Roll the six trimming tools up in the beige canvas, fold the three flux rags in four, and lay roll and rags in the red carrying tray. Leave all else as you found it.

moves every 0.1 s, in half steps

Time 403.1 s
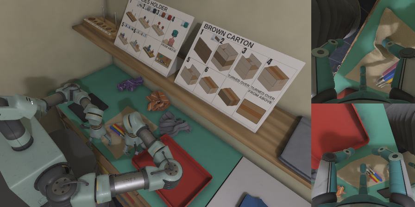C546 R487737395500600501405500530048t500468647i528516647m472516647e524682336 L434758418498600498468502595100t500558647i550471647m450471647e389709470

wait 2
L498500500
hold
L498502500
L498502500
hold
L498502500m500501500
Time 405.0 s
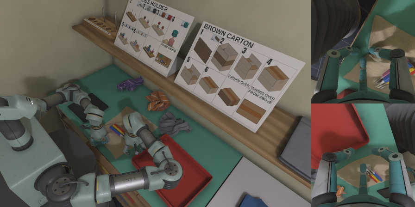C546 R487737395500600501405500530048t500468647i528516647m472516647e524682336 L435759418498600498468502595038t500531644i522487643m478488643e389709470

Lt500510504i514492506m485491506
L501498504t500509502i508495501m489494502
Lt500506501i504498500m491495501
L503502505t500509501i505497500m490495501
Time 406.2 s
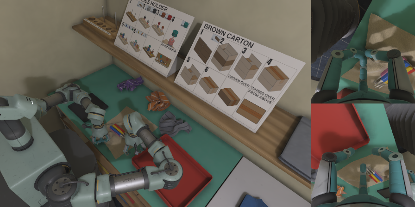C546 R487737395500600500405500530048t500468647i528516647m472516647e524682336 L436759420498600498468502595001t500512637i507499634m494498634e389709471

L502496502t500520509i522485513m477486513
Lt500518507i521486510
L501498504t500508503i506496503m493496503
Lt500518503i496503499m503502499
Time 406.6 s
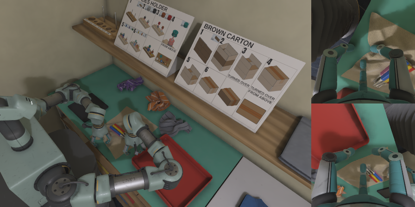C546 R487737395500600501405500530048t500468647i528516647m472516647e524682336 L437758420498600498468502595044t500529646i528484647m474485646e389709471

L501502504t500521503i477513490m521512491
L501502504t500486492i450529470m549528471
Lt500485493i461522480m539522480
Lt500493497i484509496m517509495
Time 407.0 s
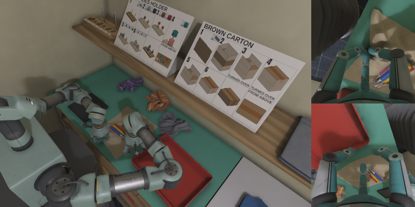C546 R487737395500600501405500530048t500468647i528516647m472516647e524682336 L437759421498600498468501595010t500522641i505506639m495507640e389709471

Lt500509505i525481508m476481507
Lm476480506
Li522484504m478484504
Lt500505502i509491501m490489501
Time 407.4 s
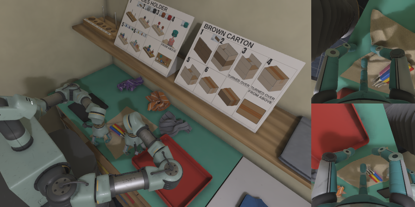C546 R487737395500600501405500530048t500468647i528516647m472516647e524682336 L437759421498600498468501595041t500530645i527488646m476490645e389708471

Lt500504502m493491501
L498498500t500504502m495492501
Lt500505502
Lm497496501
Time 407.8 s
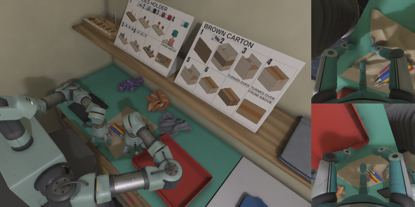C546 R487737395500600501405500530048t500468647i528516647m472516647e524682336 L437758421498600498468501595048t500530646i528484646m471482646e389708471

Lt500505501m498498501
Lt500505501
Rt500506500i496497500m504498500 Lt500505501m499500501
hold
Rt500506500i495497500m504497500 Lt500504501m500501501
Ri496498500m504497500
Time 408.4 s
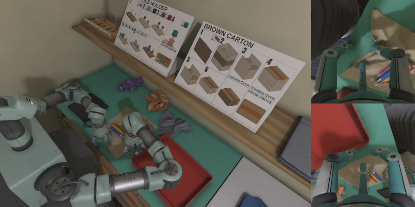C546 R487737395500600501405500530038t500474647i524513647m475514647e524682336 L437758421498600498468502595050t500533647i528484646m471482647e389708471

Rt500503499i497499499m502499499 Lm500502501
Rt500508497i491495497m509495497
Rt500500499i499500500m502499500 Lt500502501m500502500
Rt500498501 Lt500501500
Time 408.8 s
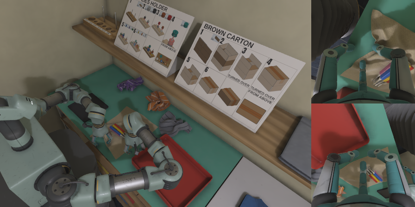C546 R487737395500600501405500530026t500480645i518510645m481511645e524682336 L437758421499600498468502595050t500534647i528484646m471482647e389708471

Lm501503499
Lt500501500
Lt500500501
Lt500500501m501502500
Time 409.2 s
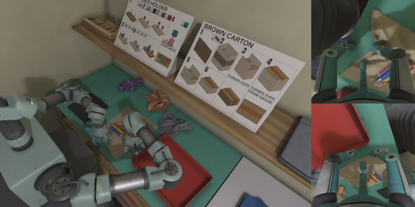C546 R487737395500600501405500530031t500476647i520512646m480512646e524682336 L437758421498600498468501595049t500533647i528484646m472485647e389708471

hold
Rt500502500i499499500m501500500 Lt500500499m500499500
Rt500505500i496497500m504498500
Rt500505500
Ri496498500m504498500
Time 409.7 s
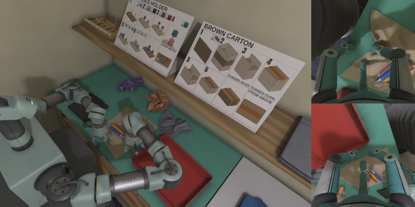C546 R487737395500600501405500530024t500480647i518510646m482510646e524682336 L437758421498600498468501595048t500533646i528484646m472485646e389708471

Rt500504498i495497498m504497498 Lt500499500
Rt500501500i499500500m500500501
Rm500500501
Ri501501501 Lt500499501m500498501
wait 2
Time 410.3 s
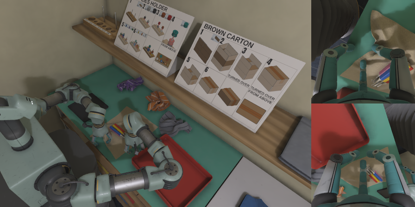C546 R487737395500600501405500530020t500482647i516509647m484509647e524682336 L437758421498600498468501595048t500532647i528484646m473484647e389708471

Lt500499500
hold
Lm499499500
Rt500505500i496497500m505497500
hold
Rt500502499i498499499m502499499
Rt500501500i498499500m501499500
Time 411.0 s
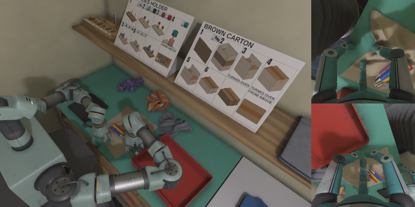C546 R487737395500600501405500530012t500486646i512507646m488507646e524682336 L437758421498600498468501595048t500532647i528484646m472484647e389708471

Lt500499499
hold
Rm501500500
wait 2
L498496500t500501500
L498490500m498498500
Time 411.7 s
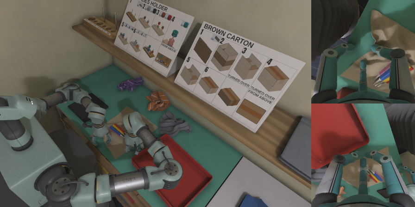C546 R487737395500600501405500530010t500487647i511507647m489507647e524682336 L437758421498600498468502595048t500532646i528484646m472484646e389708471

L498482500
L498474498t500501500i501499500
L498474498m500500501
L498478498t500503500i503498500m498499500
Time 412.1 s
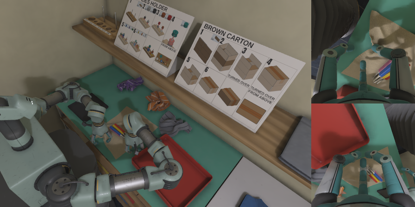C546 R487737395500600501405500530010t500487647i511507647m489507647e524682336 L437755421498600498468502595051t500533646i529484646m471483647e389706471

hold
L500490500t500505500i504498500m497498499
L498494498i503498500m497499500
hold
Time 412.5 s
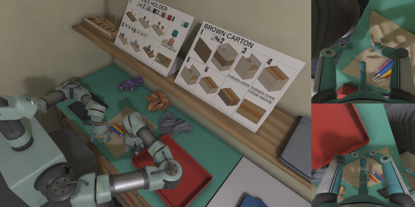C546 R487737395500600501405500530010t500487647i511507647m489507647e524682336 L437754421498600498468502595059t500538646i533481647m468481646e390705471

L498496498
Lt500503500i503498500m497498500
hold
L498496498i502499500
hold
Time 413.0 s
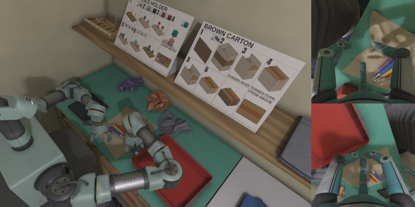C546 R487737395500600501405500530010t500487647i511507647m489507647e524682336 L437753421498600498468502595065t500541646i535480646m465480647e390705471

Lt500503500i502499500m498499500
hold
L496498497t500504500i504498500m496498500
L497498495t500503500i504498500
Lt500504500i504498500m496498500
